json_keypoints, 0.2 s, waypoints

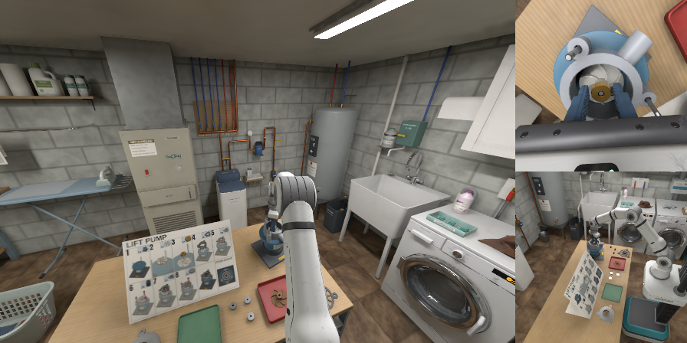R 664 -186 162, 0 0 -100, -83 56 0, 34. Base. Camera 12 121 780, 87 -29 -39, -32 -95 0
{"arm": {"points": [664.1, -186.8, 282.3, 686.6, -201.7, 162.3, 641.8, -171.3, 162.3]}, "base": [0.0, 0.0, 0.000]}

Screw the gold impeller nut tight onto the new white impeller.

{"arm": {"points": [663.2, -186.4, 282.8, 690.5, -188.6, 162.9, 636.7, -183.7, 162.7]}, "base": [0.0, 0.1, -0.001]}
